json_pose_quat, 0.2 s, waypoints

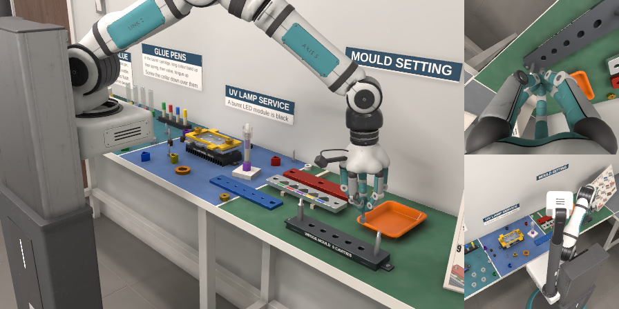R 401 -573 135, 4 -10 -99, 100 2 4, 1, tips 0 -10 146, 9 -3 146, 5 7 145, -5 6 145, -9 -3 145. Base. Camera -470 -1050 633, 64 67 -37, 72 -69 1
{"arm": {"position": [0.401, -0.573, 0.135], "rotation": [0.051, 0.701, 0.711, -0.022], "gripper": 0.001, "thumb": [0.000, -0.010, 0.146], "index": [0.009, -0.003, 0.146], "middle": [0.005, 0.007, 0.145], "ring": [-0.005, 0.006, 0.145], "little": [-0.009, -0.003, 0.145]}, "base": [0.000, 0.000, 0.000]}

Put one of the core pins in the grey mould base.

{"arm": {"position": [0.401, -0.573, 0.092], "rotation": [0.050, 0.707, 0.705, -0.023], "gripper": 0.000, "thumb": [0.000, -0.001, 0.140], "index": [-0.003, 0.001, 0.138], "middle": [-0.003, -0.005, 0.137], "ring": [0.003, -0.005, 0.137], "little": [0.003, 0.000, 0.138]}}
